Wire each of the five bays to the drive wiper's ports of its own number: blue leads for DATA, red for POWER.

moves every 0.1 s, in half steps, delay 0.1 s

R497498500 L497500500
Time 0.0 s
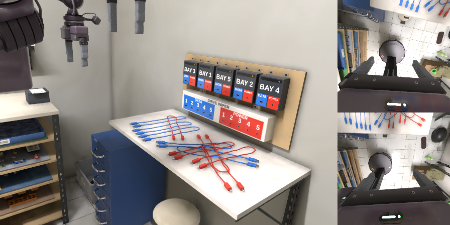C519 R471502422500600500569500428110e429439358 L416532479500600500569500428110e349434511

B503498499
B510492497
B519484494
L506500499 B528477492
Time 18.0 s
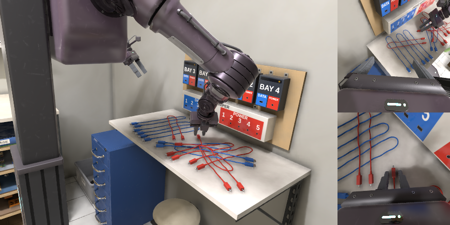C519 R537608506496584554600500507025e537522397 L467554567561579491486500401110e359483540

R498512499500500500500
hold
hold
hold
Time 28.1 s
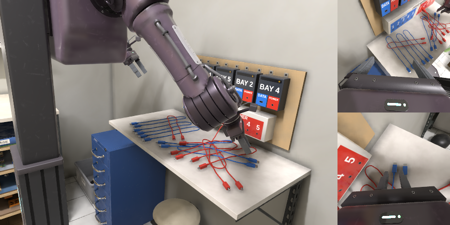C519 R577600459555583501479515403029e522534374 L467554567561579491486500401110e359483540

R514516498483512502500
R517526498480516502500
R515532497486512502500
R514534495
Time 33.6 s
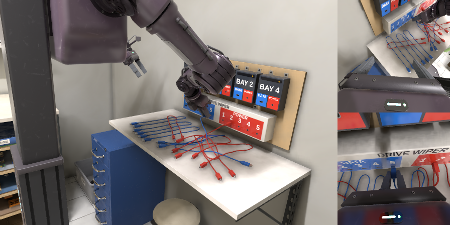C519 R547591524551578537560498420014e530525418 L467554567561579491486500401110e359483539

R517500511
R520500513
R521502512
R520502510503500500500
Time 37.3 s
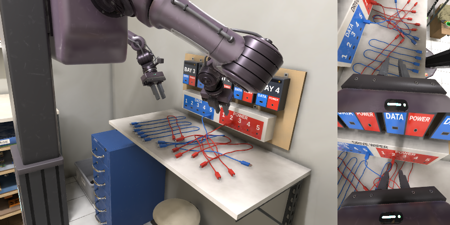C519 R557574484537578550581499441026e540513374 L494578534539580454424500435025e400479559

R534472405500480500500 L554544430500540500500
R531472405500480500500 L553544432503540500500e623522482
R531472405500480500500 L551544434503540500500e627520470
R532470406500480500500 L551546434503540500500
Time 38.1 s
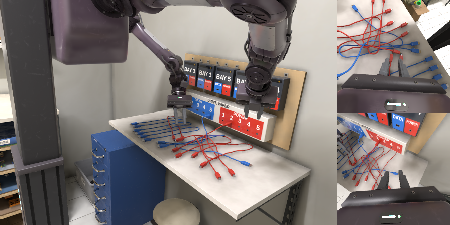C519 R572562442519579559595499470026e528482339 L517598505507580441401500488025e449489546

R526472414500480500500 L504510495501504498500
R524474420500482500500 L498504499
R519480439500486500500 L497500500500500500500
R512488459499490502500
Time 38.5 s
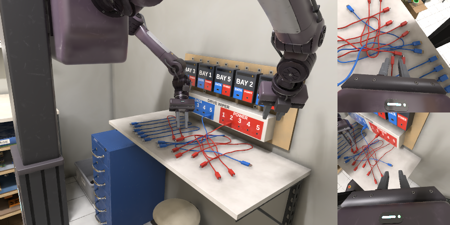C519 R578556423511579561599499483026e520470333 L518600504505580441400500491025e454492542

R505494481
hold
hold
L497498500
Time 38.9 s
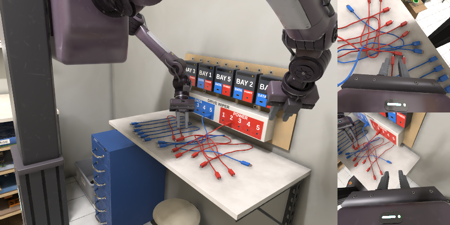C519 R580555420508579561599500487026e519469332 L518600504505580441400500492025e454492542

hold
hold
L497500500
R494498501 L498500503
R493498502
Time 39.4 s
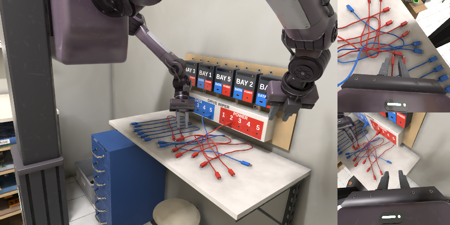C519 R580555420508579561599500486026e519469332 L518600504505580441400500492025e454492542

hold
hold
R497498500
L498504499
L500514497498502499500
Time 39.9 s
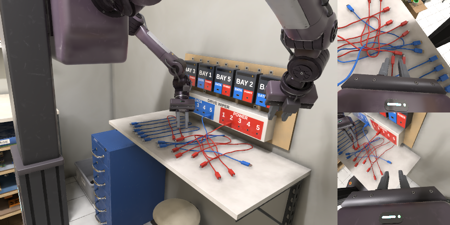C519 R579555420508579561599500486026e519469332 L518601504505580441400500492025e454492542

L498528493496502499500
L497540490493500499500
L499540489494500498500
L499530494496500499500
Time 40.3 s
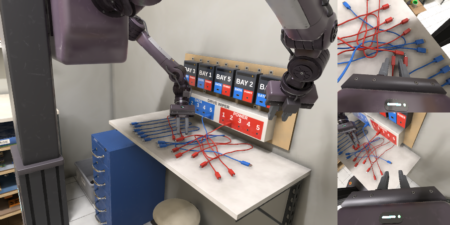C519 R579555420508579561599500486026e519469332 L519608503505578438400500492025e456498539

L498516496
hold
hold
hold
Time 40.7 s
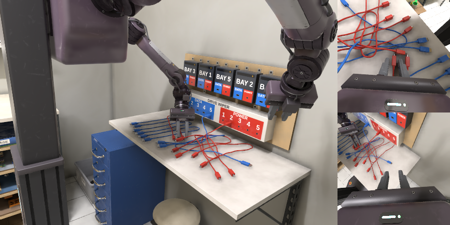C519 R579555420508579561599500486026e519469332 L519611502505577437400500492025e457501536

L497504498500500500475
hold
hold
hold
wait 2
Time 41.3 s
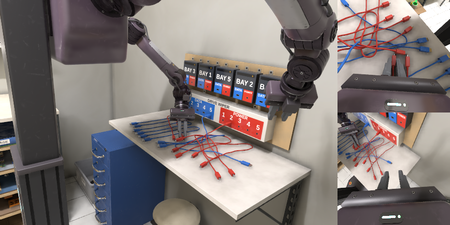C519 R579555420508579561599500486026e519469332 L519611502505577436400500492012e457502536

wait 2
L495492506
L496476512500498500500
L499452514501494498500
L497438513500490500500
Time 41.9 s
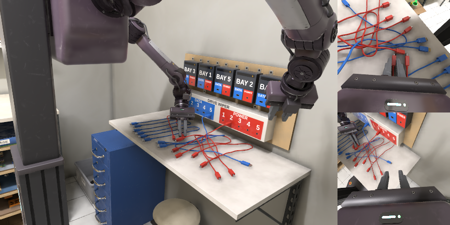C519 R580555420508579561599500486026e519469332 L519610503505577436400500492011e456500538

L505444506500478500500
L511462499500464500500e457486533
L518478493498452499500e450504529
L522486492498446499500e449516524
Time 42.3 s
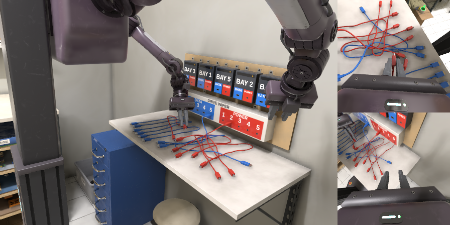C519 R579555420508579561599500486026e519469332 L521598505516578439403500475011e448494546

L522490492498444499500
L521492493498446499500
L521492493500446500500
L521492493500444500500
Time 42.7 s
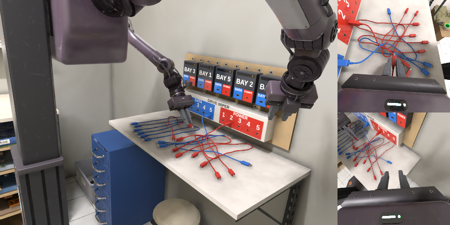C519 R579555420508579561599500486026e519469332 L526595503540577450422500438011e437498551

L521492493500444500500
L521492493501444498500e494520495
L521492493501444498500e505520491
L522492492500446500500e511526486
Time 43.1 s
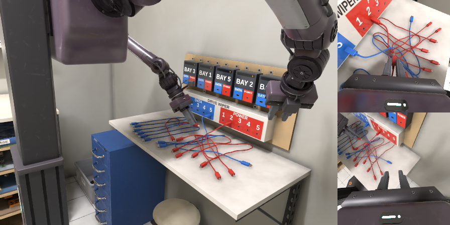C519 R579555420508579561599500486026e519469332 L531594501557577471455500411011e432503551

L522492492500446500500e520530480
L523490493501444498500e527532475
L521490493501444498500e533534467
L521492493500444500500e536538460
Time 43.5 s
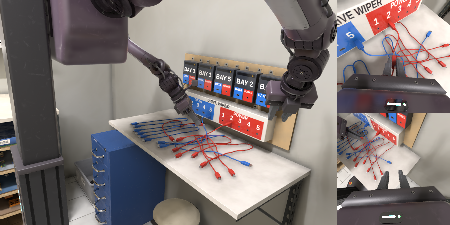C519 R579555420508579561599500486026e519469332 L537592499564577497496500400011e436509547

L521492493500444500500e540544452
L521492496501444498500
L522494497501448498500
L520496498500456500500
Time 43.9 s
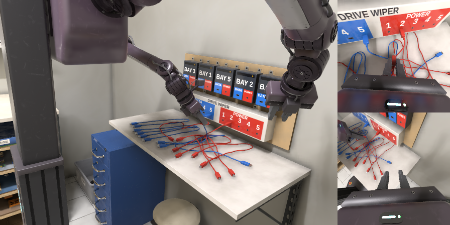C519 R579555420508579561599500486026e519469332 L541591498561577521533500406011e443518537

L514500501500468500500
L510502503500482500500
L505500504501492498500
hold
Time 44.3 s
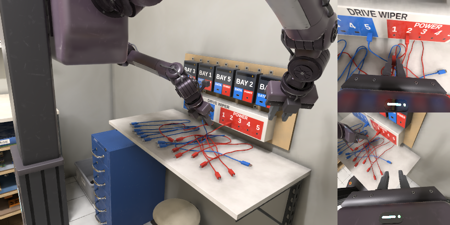C519 R579555420508579561599500486026e519469332 L546591498551577538560500420011e448525527

hold
L499498502
hold
hold
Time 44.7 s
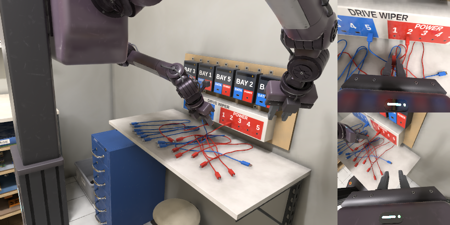C519 R579555420508579561599500486026e519469332 L546591498552576539561500420011e448525527

hold
hold
L514500518
L530500533
L537498537
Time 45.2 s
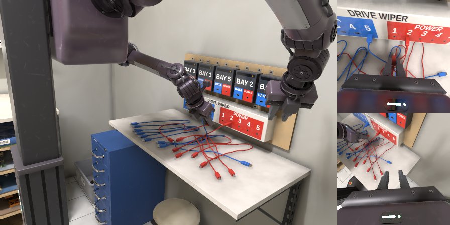C519 R579555420508579561599500486026e519469332 L548591499552576539561500420011e449525527

L535498530e526484492
L527498524
L519498518
L513498513
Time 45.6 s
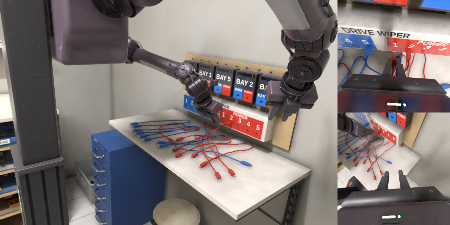C519 R580555420508579561599500486026e519469332 L556591506552576539561500420011e453522526

L511496511
L511498511
L513500513
L513500513
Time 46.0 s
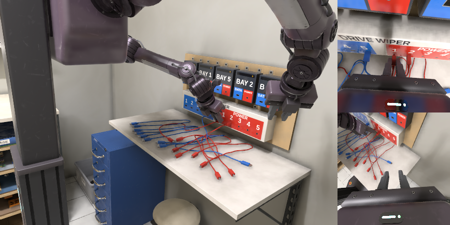C519 R579555420508579561599500486026e519469332 L559591509551576539560500420011e455521525

L515500514
L513500513
hold
hold
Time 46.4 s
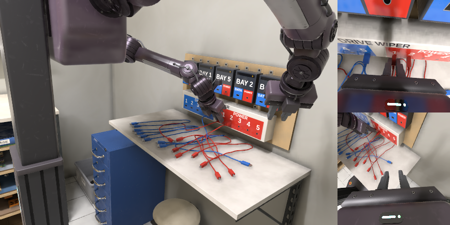C519 R579555420508579561599500486026e519469333 L560591509551577539561500420011e456521524

L513502513
L515502514
L516502515
L515502514
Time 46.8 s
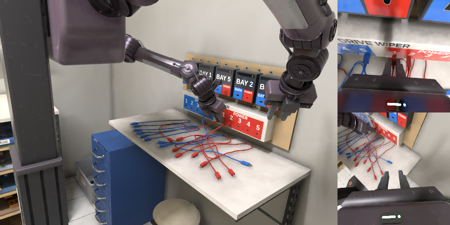C519 R579554420509579561599500486026e520470333 L560591509551577539560500420011e456521523

L507500508
L497500500
L494498498
L491498495
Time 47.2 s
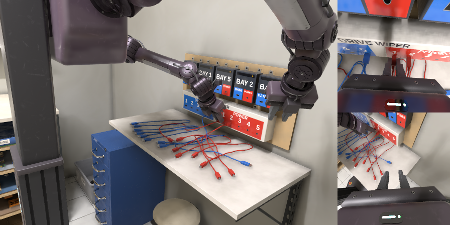C519 R580555420508579561599500486026e520470333 L560591509551576539561500421011e455521524

hold
hold
hold
hold
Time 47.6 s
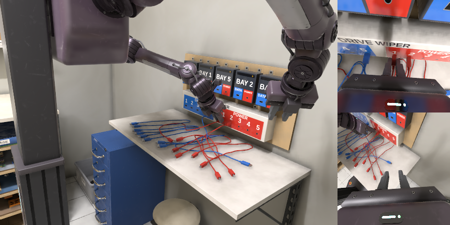C519 R580555420508579561599500486026e519469332 L560591509552576539561500420011e455521525

L492498497500500500512
hold
hold
hold
hold
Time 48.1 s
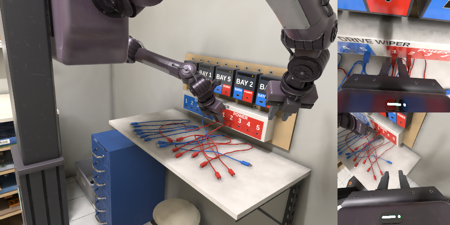C519 R579555420508579561599500486026e519469332 L559591509552576539560500420022e455521525

hold
hold
hold
hold
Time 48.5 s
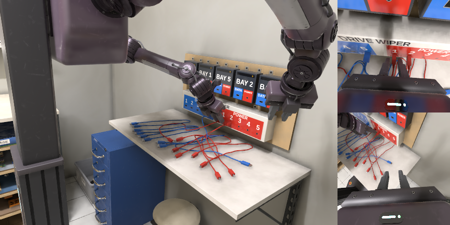C519 R579555420508579561599500486026e519469332 L559591509552576539561500420023e455521525

R487502507501492498500 L486486495
R478510516500480500500 L475474493500502500500
R465520526500466500500 L458464503500506500500e472496529
R452528536500454500500 L442460513499510502500
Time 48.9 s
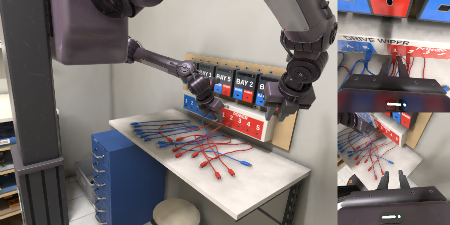C519 R578556421506579561600500491026e520471333 L558589508552576539560500420023e453522526

R444532540498448499500 L429462533499514502500
R442532539498446499500 L419470549500518500500
R443534534500444500500 L416472556500520500500e413466569
R445534531500444500500e546558556 L416472556499522502500e412458561
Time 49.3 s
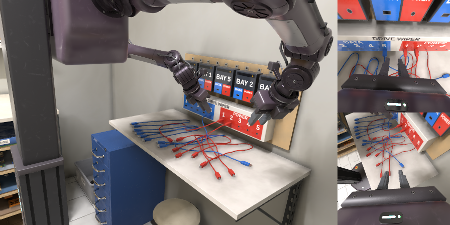C519 R567563430481579558595500531026e528482339 L543581514555576533551500414023e437519539

R446534527500442500500 L416472556499522502500e406452553
R449532524498442499500 L417470557499520502500
R451536520498444499500 L417470557499520502500
R454536520500444500500e542520580 L416472556500522500500
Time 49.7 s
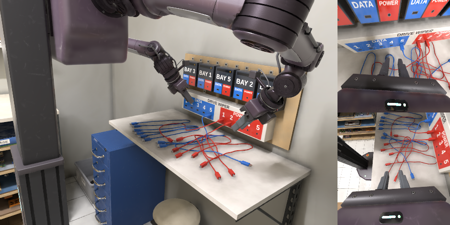C519 R555571436458579545573500569026e537493352 L525574527559577523537500407023e416509552

R457536517500442500500e544500587 L416472556502522501500
R461532515498442499500e542492593 L416472556500520503500
R465534513498444499500e535488595 L416472556499520502500
R469534511500444500500e528482600 L417472557500520500500
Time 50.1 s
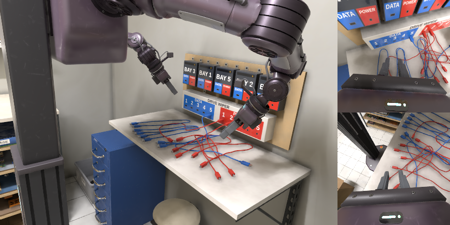C519 R546579440443579522537500593026e546495369 L507568539561578514522500402023e393496555

R473536509500444500500e521480607 L419470556500520500500
R475536509501444498500e517478615 L417470555499520502500
R480536510500444497500e507476622 L417470555499522502500
R484534508498444499500e492488621 L417472555500522500500
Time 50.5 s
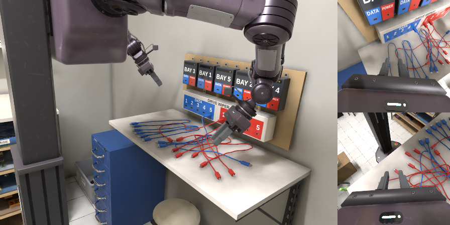C519 R540587443439579497494499600026e551490392 L488562552562578504506500400023e373483550

R488534509500444500500e482504618 L421474553500520500500
R490536510500444500500e470514611 L428474548499518502500
R493534512501446498500 L447478532499514502500
R496532512501450498500 L467486520500508500500
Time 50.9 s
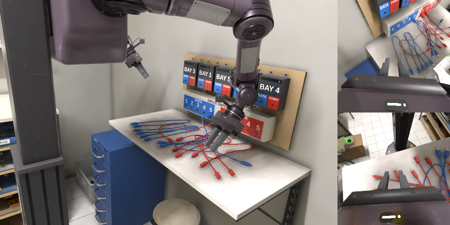C519 R538594445445579474457500590026e548489416 L473557563562578495492500400023e362474542

R499522507498464499500 L484494508502504501500
R498514503498478499500
R498508499500490500500
R500502497502496501500
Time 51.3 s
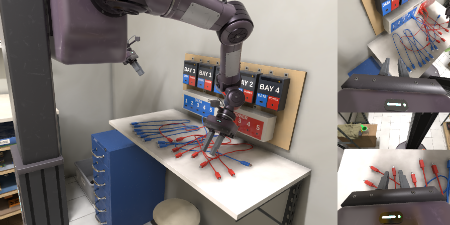C519 R538600449457579456429501571026e541493431 L466555568561579492486500401023e360473541

hold
hold
hold
hold
hold
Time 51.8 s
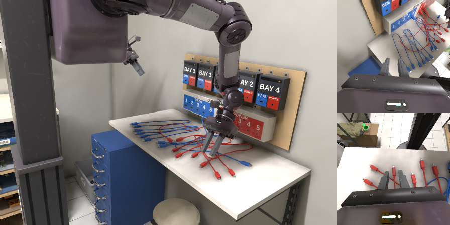C519 R538601449457579456428500570026e541493431 L467554568561579492486500401023e360473541

R499500494 L501498496
R501500493
L501498496
R498498496
hold
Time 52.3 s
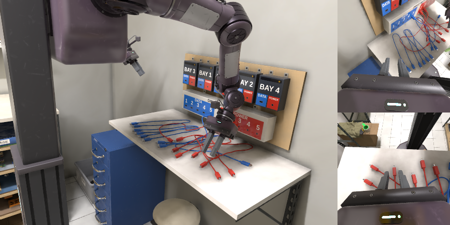C519 R538601448457579456428500570026e541493431 L467554567561579492487500401023e360473541

hold
R496506495501500498500
R493518492502500497500
R490532487502500497500
R488540486
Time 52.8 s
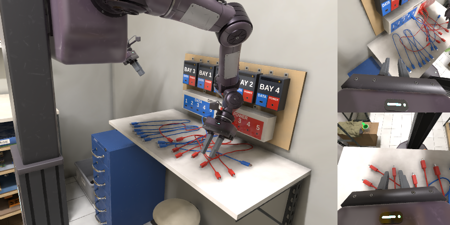C519 R537603448458580457428500570026e541494430 L467555568561579492487500401023e361473541

R489536489502500497500
R492524494
R496510495
hold
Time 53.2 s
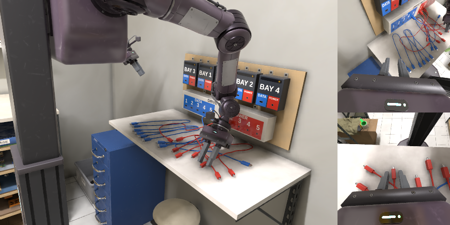C519 R535610446460581458428501570026e540498429 L467554567561579492487500401023e361473541

hold
R500500497502500501473
hold
hold
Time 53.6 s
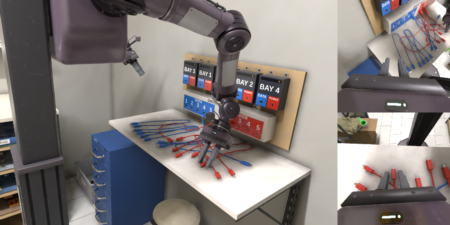C519 R535611446459581458428500570026e540498429 L467555567561579492487500401023e361473541

hold
hold
hold
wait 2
R497488498
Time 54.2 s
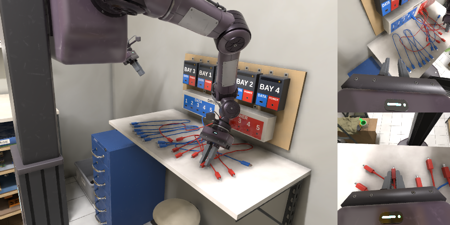C519 R535611446459581458428500570010e540498429 L467555567561579492487500401023e361473541

R498474499500504500500
R504462501500516500500
R508462503500528500500
R514472505500540500500
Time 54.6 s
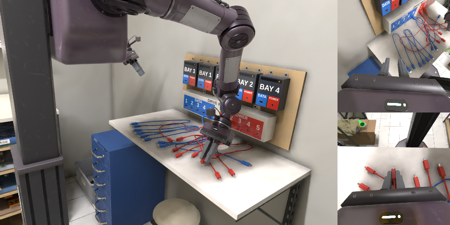C519 R535606447457581460432500573010e543495426 L467555568561579492487500401023e360473541

R515484509499548502500
R516490512499554502500
R515492514500556500500
R516492512502554501500
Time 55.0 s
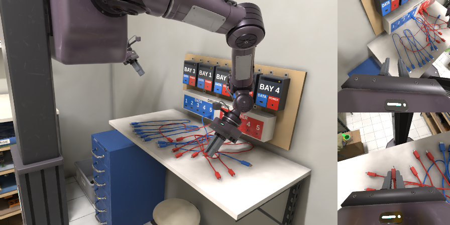C519 R538602449447581474456501590010e547495417 L467554567561579492487500401023e360473541

R514492511502554501500
R514490511500554500500
R516490512500554500500
R517492513502554501500
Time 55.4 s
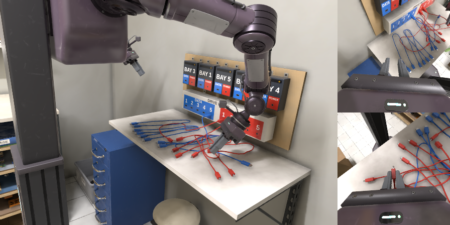C519 R542600452441581501502501600010e549497403 L467554567561579492486500401023e360473541

R516492512502556501500
R516492512500556500500
R516490512501554498500e491504430
R515490514503554500500
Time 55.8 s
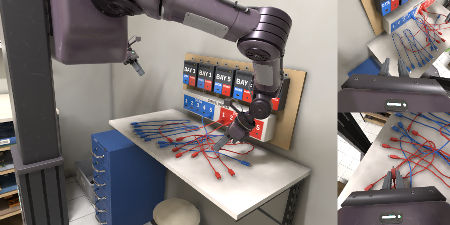C519 R546598456446581525543501590010e549499386 L467554567561579492486500401023e361473541

R515490514502556501500
R515492514502554501500
R515492514502554501500
R516492512500554500500
